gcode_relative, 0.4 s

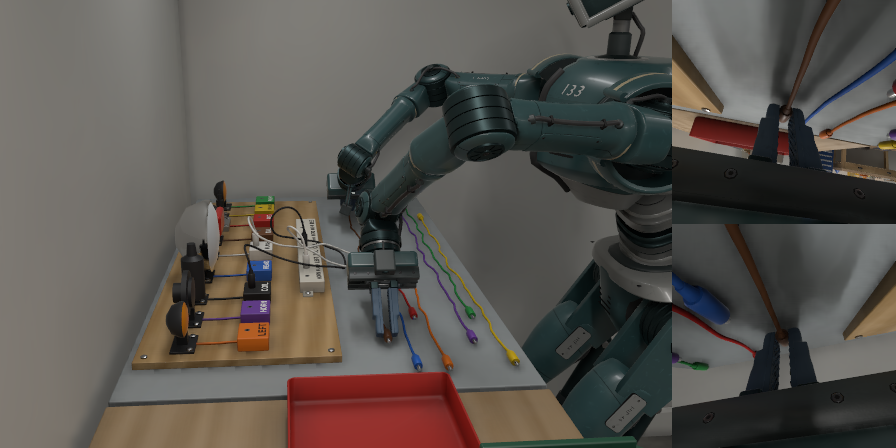R 500 -394 21, 6 -71 -70, 100 9 0, 11. L 445 285 21, -5 71 -71, -100 -7 0, 11. Base. Camera 514 1242 494, 1 -95 -30, -100 -1 0

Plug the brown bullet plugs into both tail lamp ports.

T1 G91 G1 X8.8 Y26.1 Z60.0 A10.1 B-4.7 C-6.5 S0.3
T2 G91 G1 X4.9 Y-33.1 Z59.5 A-8.5 B-6.2 C6.6 S0.2
